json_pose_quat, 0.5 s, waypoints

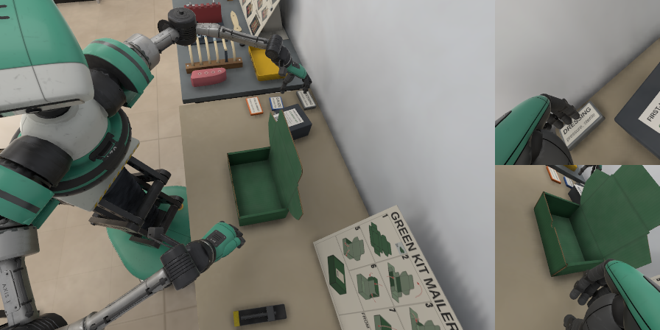R 497 -105 945, 8 -2 -100, 27 96 0, 21, tips 15 29 124, 21 65 125, 4 65 125, -12 66 122, -27 68 109. L 529 593 891, 0 -1 -100, -91 -42 0, 79, tips 15 0 124, 21 -93 126, 4 -94 125, -13 -94 121, -27 -95 107. Base. Camera 602 -237 1645, -15 48 -86, 94 34 2
{"right": {"position": [0.497, -0.105, 0.945], "rotation": [0.040, 0.136, 0.990, -0.007], "gripper": 0.021, "thumb": [0.015, 0.029, 0.124], "index": [0.021, 0.065, 0.125], "middle": [0.004, 0.065, 0.125], "ring": [-0.012, 0.066, 0.122], "little": [-0.027, 0.068, 0.109]}, "left": {"position": [0.529, 0.593, 0.891], "rotation": [0.002, 0.842, -0.539, 0.003], "gripper": 0.079, "thumb": [0.015, 0.000, 0.124], "index": [0.021, -0.093, 0.126], "middle": [0.004, -0.094, 0.125], "ring": [-0.013, -0.094, 0.121], "little": [-0.027, -0.095, 0.107]}, "base": [0.000, 0.000, 0.000]}

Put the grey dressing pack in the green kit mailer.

{"right": {"rotation": [0.039, 0.135, 0.990, -0.006], "middle": [0.004, 0.064, 0.125], "ring": [-0.012, 0.067, 0.122], "little": [-0.027, 0.069, 0.109]}, "left": {"position": [0.583, 0.634, 0.879], "rotation": [-0.002, 0.883, -0.470, 0.002], "little": [-0.028, -0.096, 0.107]}, "base": [0.000, 0.000, -0.001]}
